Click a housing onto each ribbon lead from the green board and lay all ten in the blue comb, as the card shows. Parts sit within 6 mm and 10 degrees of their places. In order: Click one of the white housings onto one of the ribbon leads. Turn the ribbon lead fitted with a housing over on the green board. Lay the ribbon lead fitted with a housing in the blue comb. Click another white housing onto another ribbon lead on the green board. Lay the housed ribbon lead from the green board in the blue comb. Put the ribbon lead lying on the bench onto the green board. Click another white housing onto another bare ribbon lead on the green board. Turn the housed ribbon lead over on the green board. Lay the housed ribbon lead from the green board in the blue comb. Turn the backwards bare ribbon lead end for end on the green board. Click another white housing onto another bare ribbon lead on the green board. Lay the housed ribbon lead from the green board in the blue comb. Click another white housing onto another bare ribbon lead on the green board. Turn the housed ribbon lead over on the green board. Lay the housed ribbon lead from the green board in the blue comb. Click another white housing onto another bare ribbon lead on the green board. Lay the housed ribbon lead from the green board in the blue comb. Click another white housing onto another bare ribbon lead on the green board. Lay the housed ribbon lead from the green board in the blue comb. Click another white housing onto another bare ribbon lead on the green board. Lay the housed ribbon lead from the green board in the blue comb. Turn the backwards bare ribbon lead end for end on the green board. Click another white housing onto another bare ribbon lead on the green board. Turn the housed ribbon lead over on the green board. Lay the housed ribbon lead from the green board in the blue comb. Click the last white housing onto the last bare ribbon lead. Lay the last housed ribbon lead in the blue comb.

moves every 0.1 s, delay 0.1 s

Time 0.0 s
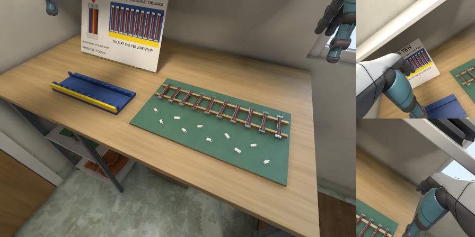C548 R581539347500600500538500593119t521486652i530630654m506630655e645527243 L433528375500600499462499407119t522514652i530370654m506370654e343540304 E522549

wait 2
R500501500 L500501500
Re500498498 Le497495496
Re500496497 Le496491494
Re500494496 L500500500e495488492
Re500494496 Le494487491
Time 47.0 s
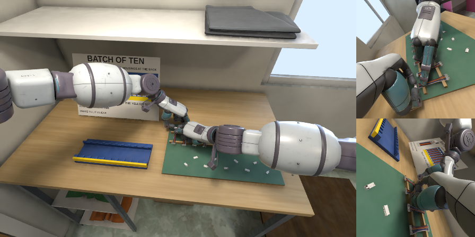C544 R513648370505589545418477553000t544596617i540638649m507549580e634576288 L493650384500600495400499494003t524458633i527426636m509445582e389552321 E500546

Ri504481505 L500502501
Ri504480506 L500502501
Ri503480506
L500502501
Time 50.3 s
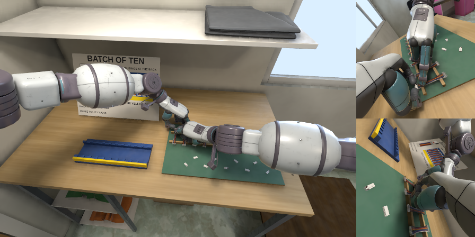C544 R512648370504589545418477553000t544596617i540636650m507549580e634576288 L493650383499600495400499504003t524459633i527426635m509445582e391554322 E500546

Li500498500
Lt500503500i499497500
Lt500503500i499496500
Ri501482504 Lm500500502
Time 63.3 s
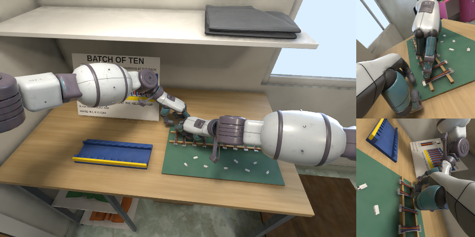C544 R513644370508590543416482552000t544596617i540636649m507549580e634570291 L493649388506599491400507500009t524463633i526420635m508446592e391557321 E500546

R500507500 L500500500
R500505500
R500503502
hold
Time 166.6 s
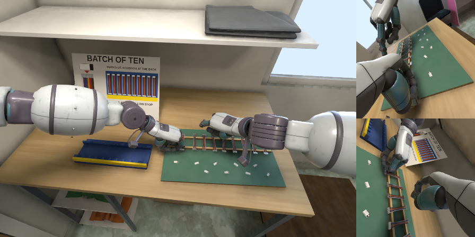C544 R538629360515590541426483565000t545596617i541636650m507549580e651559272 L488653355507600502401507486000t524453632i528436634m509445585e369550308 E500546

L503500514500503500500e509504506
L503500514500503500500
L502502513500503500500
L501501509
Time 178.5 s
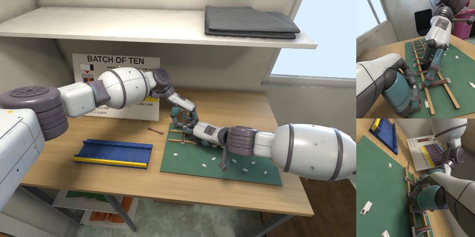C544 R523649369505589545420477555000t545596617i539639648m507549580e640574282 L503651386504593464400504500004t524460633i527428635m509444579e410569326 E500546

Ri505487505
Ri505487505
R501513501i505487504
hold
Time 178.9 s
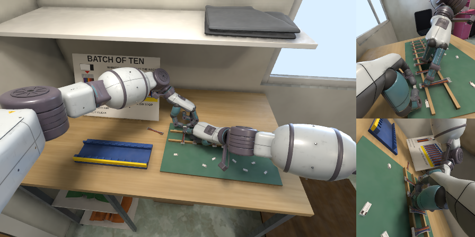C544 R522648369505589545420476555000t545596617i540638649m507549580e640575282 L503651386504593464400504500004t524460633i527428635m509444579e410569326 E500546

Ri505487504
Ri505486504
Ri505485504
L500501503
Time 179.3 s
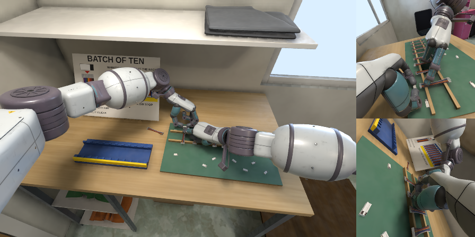C544 R523649369505589545420476555000t545596617i540638649m507549580e640575282 L503651386504593464400504500004t524460633i527428635m509444579e410569326 E500546

Ri504485505 L501501505
R501511501i504484505 L501501507
R500509502 L501501507500500500500
R498505503i504484505 L500500503505499500500e490493499
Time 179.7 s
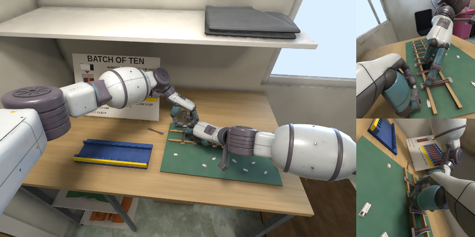C544 R522648369505589545420476555000t545596617i541638649m507549580e640574282 L504651387504593464400505500004t524460633i527428635m509444579e412569327 E500546

R496502504 L499498498511498499500
R495498504 L498495495516497499500
R495494504i501489503e492488516 L498495494516498499500
R503479502i501491502e500478510 L500496496511498499500
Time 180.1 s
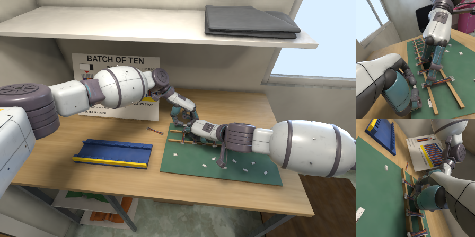C544 R521646370507590544420479556000t545596617i543628652m507549580e638572285 L504650387505598480400505498004t524460633i527428635m509444579e400565324 E500546

R513463499i501493502e510469501 L500499498505499499500
R514465498i498508498
R507484498i497512497
Ri497512496
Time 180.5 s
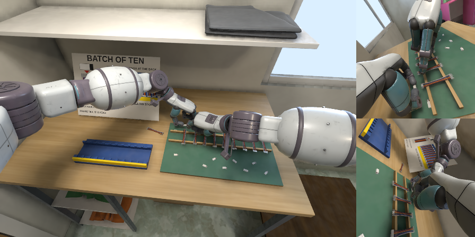C544 R524634370510590543419482556000t545596617i543626653m507549580e642563285 L503649386506599487400506497004t524460633i527428635m509444579e397564323 E500546

Ri498507497
R499500501 L500501501
hold
L501500499
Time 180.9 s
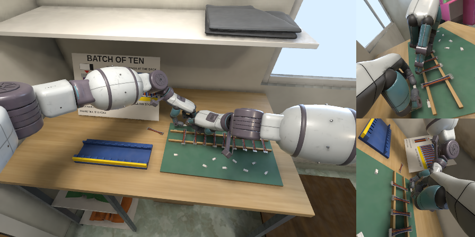C544 R525634370510590543419482556000t545596617i540636649m507549580e642563285 L504649386506599487400506497004t524460633i527428635m509444579e398564322 E500546

L501500498
hold
hold
hold
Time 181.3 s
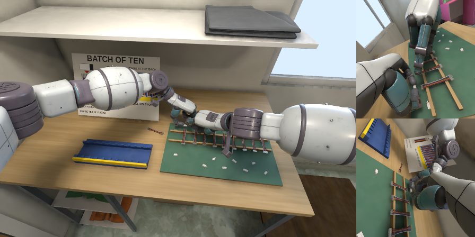C544 R525634370510590543419482556000t545596617i540636649m507549580e642563285 L504649386506599487400506497004t524460633i527428635m509444579e397564322 E500546

R498513498 L500501499497501500500
R496524496 L500502499495502501500
R495529496 L500504500494502501500t500493497
R497523498 L500503500494502501500
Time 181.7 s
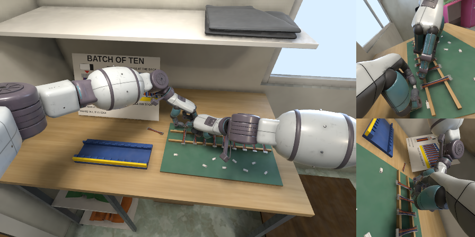C544 R523641369510590542419483556000t545596617i540636649m507549580e640568285 L504649385505598481400505499004t524460633i527428635m509444579e400565323 E500546

R498517498 L499504499494502501500
R499511499 L499503499494502501500
R500507499
R501505500
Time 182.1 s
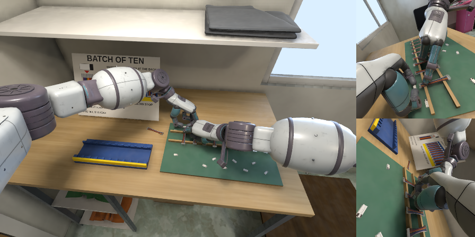C544 R523646369510590543419482556000t545596617i540636649m507549580e639571284 L503650385504596474400504501004t524460633i527428635m509444579e404567324 E500546

R501504501i501499501
R501504503
R501506503499501499500
R501508502e497499504
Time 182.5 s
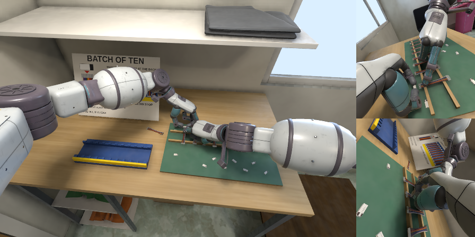C544 R523647369509590543419481556000t545596617i540638649m507549580e639572284 L503650385504596474400504501004t524460633i527428635m509444579e404567324 E500546

R501509500
R501510500i501496502
R501512500
R502513500i502494502
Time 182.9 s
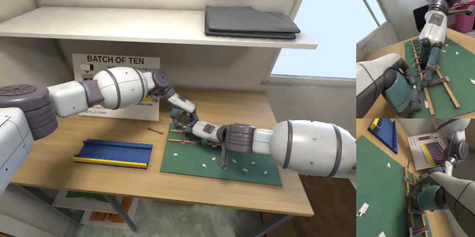C544 R523648369507590544420479556000t545596617i538640648m507549580e639573284 L503651385504596474400504501004t524460633i527428635m509444579e404567325 E500546

R502514501i503494502
R501515501i504493503
R501514501i504490504
Ri505489504
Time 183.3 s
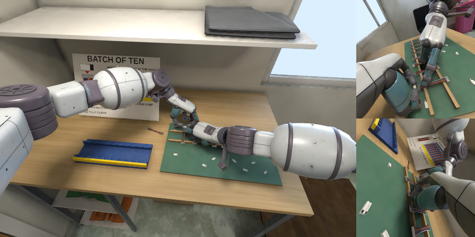C544 R523649369506589545420477556000t545596617i537642647m507549580e640574283 L503651385504597474400504501004t524460633i527428635m509444579e404567325 E500546

hold
Ri506487505
Ri506486505 L500501502
Ri506485505
Ri506484505 L500501503
Ri506484505 L499502503
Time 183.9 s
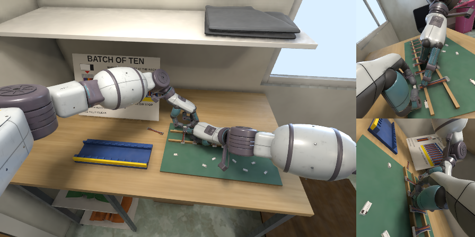C544 R523649370505589545420476556000t545596617i538640648m507549580e640574282 L503651385504597474400504501004t524460633i527428635m509444579e404567325 E500546

Ri506483505 L499502503
hold
Ri506482506
hold
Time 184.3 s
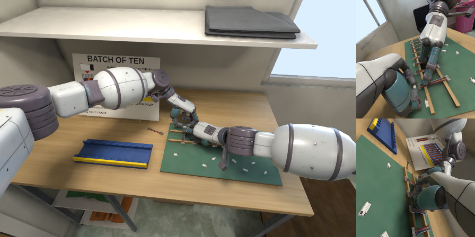C544 R523649370505589545421476556000t545596617i539639648m507549580e640574282 L503651386504596474400504501004t524460633i527428635m509444579e404567325 E500546

R501514500i506481506 L500501500t501492497i501506498e499495501
L499500498499499500500e497495501
R500514501i506480506 L499500498
Ri505480506 L499502498
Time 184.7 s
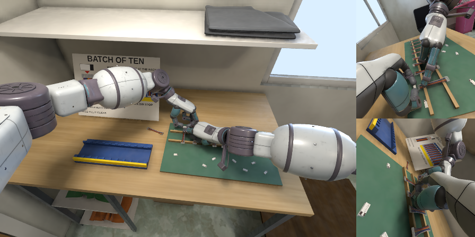C544 R522649370505589545421476556000t545596617i540638649m507549580e640575282 L503650385504596474400504500003t524459633i527427636m509444579e403566325 E500546

Ri505480506 L500502499500500500500
R501515501i505480505
hold
L500502502
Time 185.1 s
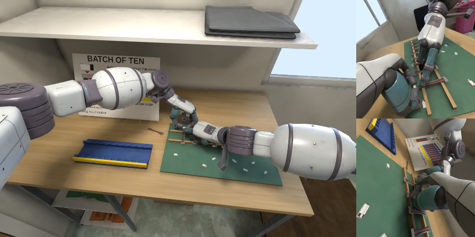C544 R522648370504589546421475556000t545596617i540636649m507549580e640575283 L503651384504596474400504500003t523459633i527427636m509444579e403566325 E500546

R501516500i505481505 L500503502
hold
hold
L500502502
hold
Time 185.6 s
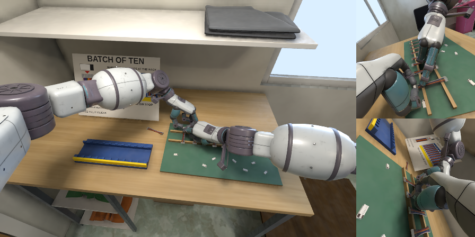C544 R522648370504589546421475556000t545596617i540636649m507549580e640575283 L503651384504596474400504500003t523459633i527427636m509444579e403566325 E500546

L500501501
hold
L501500501
Ri504481505 L502501502
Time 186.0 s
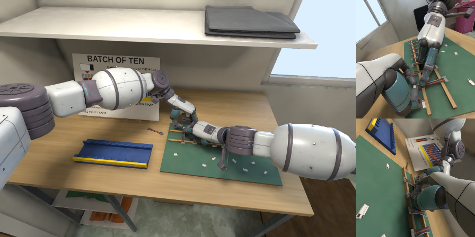C544 R522648370504589546421475556000t545596617i540636649m507549580e640575282 L503651384504596474400504500003t523459633i527427636m509444579e403566325 E500546

hold
L502502502
hold
L501502501500501500500
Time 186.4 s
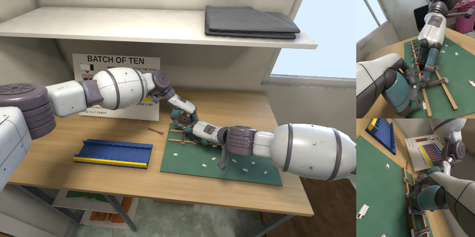C544 R522648370504589546421475556000t545596617i540636650m507549580e640575283 L504651384504596474400504500003t523460633i527427636m509444579e403566325 E500546

L501502500500504500500
L501501500500507500500
L500501500500508500500
L500502500499506501500
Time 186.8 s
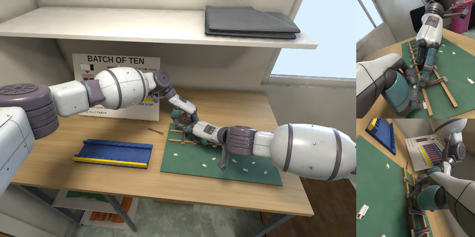C544 R522648370504589546421475556000t545596617i540636650m507549580e640575282 L504651383502597474400504508003t523460633i527427636m509444579e406567325 E500546

hold
hold
L500502501500500500500
hold
hold
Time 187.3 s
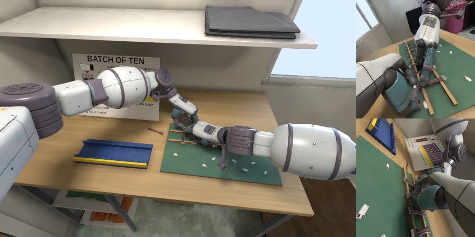C544 R522648370504589546421475556000t545596617i540636650m507549580e640575282 L504651383501596473401504510003t523460633i527427636m509444579e407567326 E500546

L499502502
hold
L499502502500498500500
L498502502
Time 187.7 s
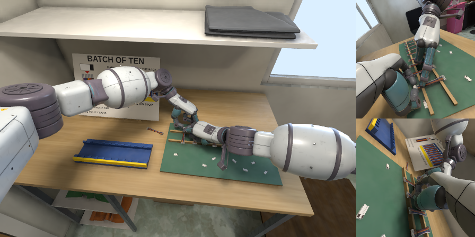C544 R522648370504589546421475556000t545596617i540636649m507549580e640575282 L504651383501596473401504510003t523460633i527427636m509444579e407567326 E500546

L498502502500498500500
L499502501500498500500
L499502501500497500500t502493497i501507496
L500501501
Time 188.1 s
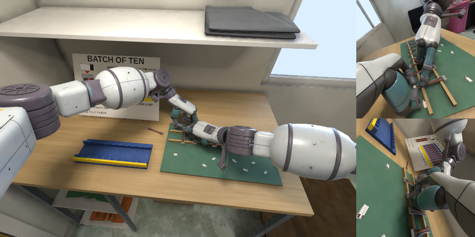C544 R522648370504589546421475556000t545596617i540636649m507549580e640575283 L503651383502597474400504506003t524460633i527427636m509444579e405567325 E500546

L500502500
hold
hold
hold
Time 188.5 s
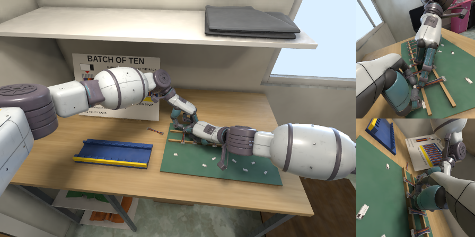C544 R522648370504589546421475556000t545596617i540636650m507549580e640575283 L503651383502597474400504506003t524460633i527427636m509444579e404567325 E500546

L500502501
Ri504482506 L500502500
hold
hold
Ri504483505
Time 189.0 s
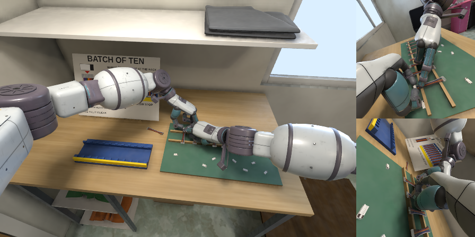C544 R522648370504589546421475556000t545596617i540636650m507549580e640575283 L503651383502597474400504506003t524460633i527428636m509444579e404567325 E500546

hold
Lt501495497i501505497
Ri504484504 Lt500498499i500502499
Lt500501500i500499500
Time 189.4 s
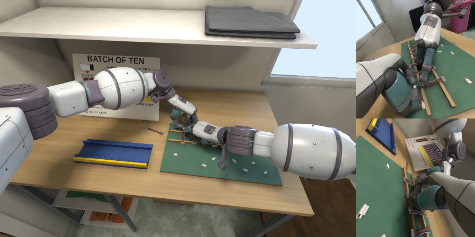C544 R522648370504589546421475556000t545596617i540636650m507549580e640575283 L503651383502597474400504506004t524460633i527428636m509444579e404567325 E500546

hold
Ri504483504 Lt500501500i500498500
Lt500502500
Lt500504500i499496500m500500501
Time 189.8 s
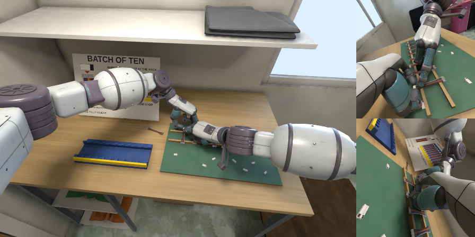C544 R522648370504589546421475556000t545596617i540636649m507549580e640575283 L503651383502597474400504506006t524461633i527426636m509444579e404567325 E500546

Li499494500m500501507
Lt500501500m500502509
Li500498499m500501509
Lm500500507
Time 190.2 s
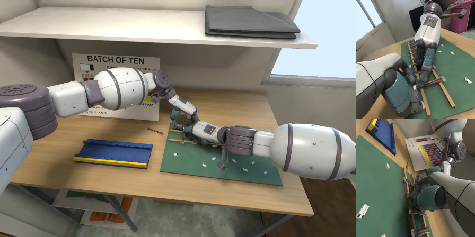C544 R522648370504589546421475556000t545596617i540636649m507549580e640575283 L503651383502597474400504506010t524463633i526420636m509446588e404567325 E500546

hold
L500502503500499500500
L500502506503494499500m500500501e491496498
L500503509506490499500e484494496
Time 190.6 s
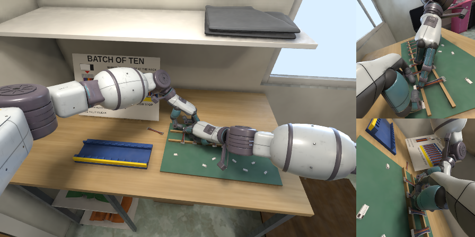C544 R522648370504589546421475556000t545596617i540636649m507549580e639575282 L503651383503597475400504503010t524463633i526421635m509446592e403566325 E500546

Ri504482505 L500503511508488498500e481494494
L501504511508488498500
L500503508506492499500
hold
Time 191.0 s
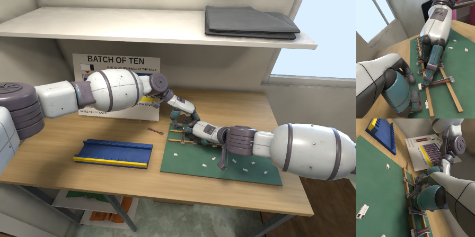C544 R522649370504589546421475556000t545596617i540636649m507549580e640575283 L504652387507599486401506488010t524463633i526421635m509446592e397564323 E500546

hold
L500501502500500499500
hold
hold
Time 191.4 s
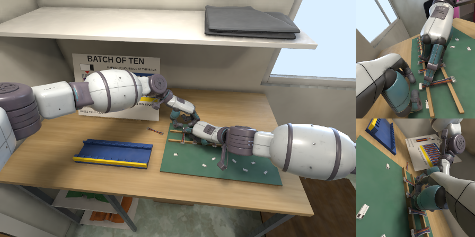C544 R522649370504589546421475556000t545596617i540636649m507549580e640575283 L503652388508599487401507488010t524463633i526421635m509446592e396564323 E500546

L501503502t500497500i500503500
L501504502t500495500i500505500
R502517500
L500504501i501505500
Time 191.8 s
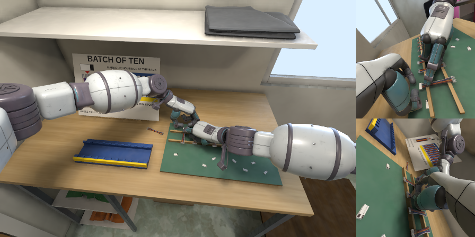C544 R522649370504589546421475556000t545596617i540636649m507549580e640575283 L504652388508599487401507488003t524459633i527425635m509446592e396565323 E500546

R502518500 L500505501t501498500i501505500
L500505502t500498500i500505500
L500503502t500497500i500505500
R502519501 Lt500496500i500505500
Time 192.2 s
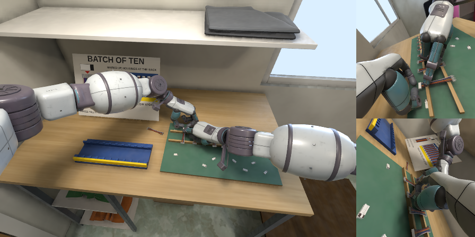C544 R522649370504589546421475556000t545596617i540637649m507549580e640575282 L504653388508599487401507488000t524457633i527431635m509446592e397566323 E500546

L499503501t500496500
Ri504481506 Lt500496500i500503500
Lt500496500
Lt500496500i500501500
